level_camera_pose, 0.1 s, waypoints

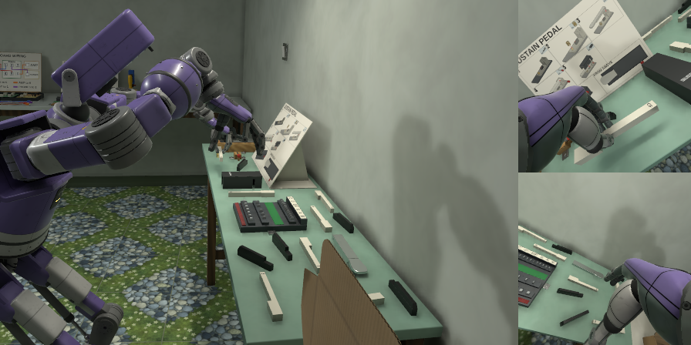R -44 290 1054, 0 100 0, 100 0 -3, 96, tips 15 -12 123, 24 105 124, 6 106 125, -10 40 66. L -137 503 1787, 0 100 0, -99 0 -13, 8, tips 15 -33 124, 24 -56 126, 6 -57 125, -10 -42 58. Base. Camera 1415, 1 32 95, 100 -5 0
R489573513500600500600500497096t500500500i500500500m500500500r500500500 L466626697500600500401500487008t500500500i500500500m500500500r500500500 B500500500

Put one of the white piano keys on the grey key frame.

Ri499500500 L466625697500600500401500487000t501489496i499505498m500505498r500499498
